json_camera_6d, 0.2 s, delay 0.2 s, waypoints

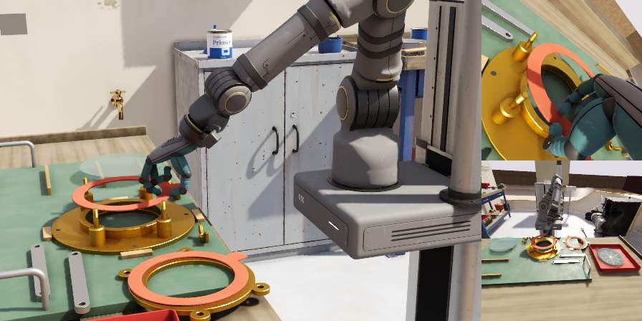R -131 62 1198, -2 96 28, -98 -7 17, 8, tips 14 24 91, 15 52 92, 5 38 53. Base. Camera 476, -1 -96 -29
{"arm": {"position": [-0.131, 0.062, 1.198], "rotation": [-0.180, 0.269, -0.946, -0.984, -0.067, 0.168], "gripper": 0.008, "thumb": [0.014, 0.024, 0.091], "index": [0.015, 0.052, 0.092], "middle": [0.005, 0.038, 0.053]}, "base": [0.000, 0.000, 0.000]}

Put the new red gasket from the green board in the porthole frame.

{"arm": {"position": [-0.133, 0.082, 1.202], "rotation": [-0.180, 0.269, -0.946, -0.984, -0.068, 0.168], "gripper": 0.000, "thumb": [0.015, 0.032, 0.087], "index": [0.017, 0.042, 0.086], "middle": [0.005, 0.038, 0.053]}, "base": [0.000, -0.001, 0.000]}
